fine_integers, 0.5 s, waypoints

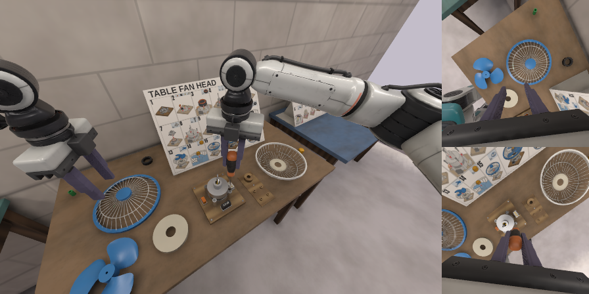R 448 -48 226, 0 0 -100, -29 -96 0, 29. L 380 300 229, 0 0 -100, 100 8 0, 50. Base. Camera 153 -3 567, 73 -3 -68, -4 -100 0
44811,-4753,22592,-31073,4606,-12,2865,38010,29955,22877,21249,23119,-74,5035,0,0,0

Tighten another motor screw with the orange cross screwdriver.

44793,-4764,22006,-31408,307,-6,0,38016,29958,22889,21246,23118,-71,5036,-2,-2,-1
